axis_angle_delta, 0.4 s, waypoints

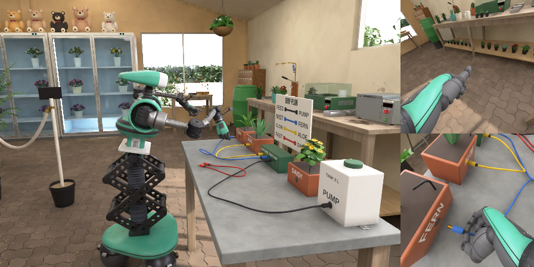R 614 25 879, 39 40 -83, 0 -90 -44, 0, tips 18 36 107, 20 53 109, 6 45 62, -10 43 56, -22 42 51. L 437 456 968, 31 -21 -93, -56 -83 0, 0, tips 65 -96 80, 22 -56 84, 5 -57 88, -12 -53 84, -29 -50 73. Base. Camera 167 -1824 1324, 13 97 -21, 99 -14 -2

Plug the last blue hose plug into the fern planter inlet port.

right position: 0.4 0.0 -0.1; rotation: -0.14 -0.73 0.67 0.2; thumb: 0.1 1.2 -0.7; index: 0.2 -1.2 -0.8; middle: 0.0 0.0 0.1; ring: 0.0 0.0 0.0; little: 0.0 0.0 0.0
left position: 0.0 0.0 0.0; thumb: 0.0 0.0 0.0; index: 0.0 -0.1 0.0; middle: 0.0 0.0 0.0; ring: 0.0 0.0 0.0; little: 0.0 0.1 0.0
base: 0.0 0.0 0.0
